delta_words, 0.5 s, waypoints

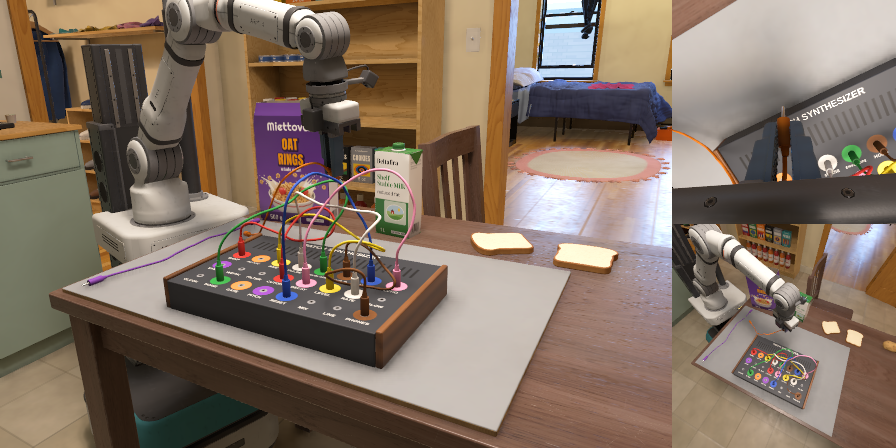R -10 190 932, 5 99 12, 61 7 -79, 10. Base. Camera 392, -1 30 95, 100 3 0

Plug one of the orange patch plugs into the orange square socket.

R left 71 down 12 near 16 tipnear 24 ccw 6 tipleft 27 close 10 B500500500
